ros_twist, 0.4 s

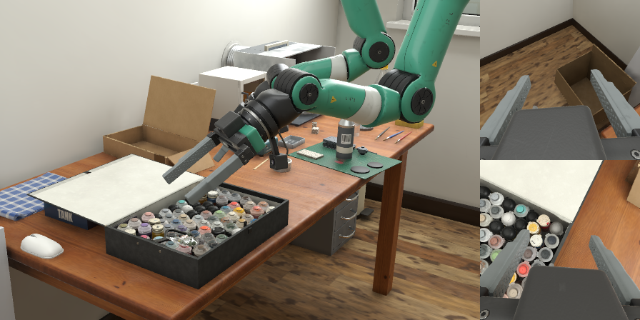R 197 -327 157, 45 -38 -81, -65 -76 0, 80. L 535 200 318, 84 0 -54, 0 -100 0, 80. Base. Camera 886 1024 686, -45 -82 -34, -88 47 2

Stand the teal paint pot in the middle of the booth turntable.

right_twist: {linear: {x: 0.000, y: 0.000, z: 0.000}, angular: {x: 0.00, y: 0.00, z: 0.00}}
right_gripper: {position: 0.080}
left_twist: {linear: {x: 0.000, y: 0.000, z: 0.000}, angular: {x: 0.00, y: 0.00, z: 0.00}}
left_gripper: {position: 0.080}
cmd_vel: {linear: {x: 0.197, y: 0.112}, angular: {z: 0.000}}
